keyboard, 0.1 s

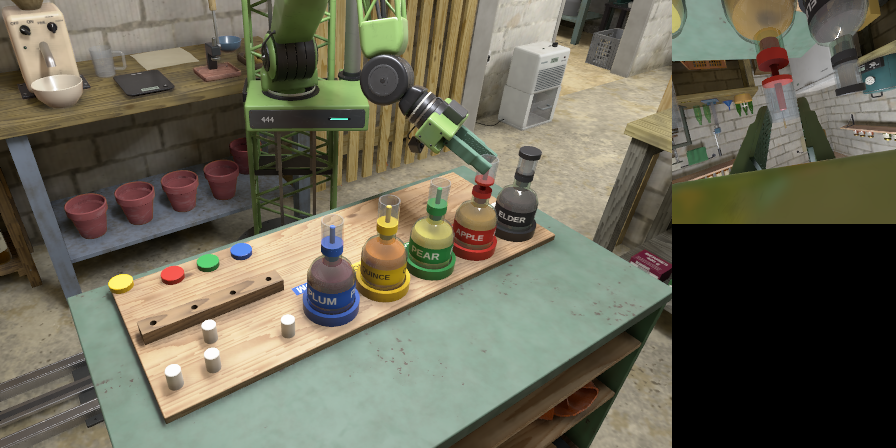R 288 440 817, 77 49 -40, 45 1 89, 34. Base. Camera 638, 1 58 82, 100 -2 0

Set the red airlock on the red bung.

> f2 x33
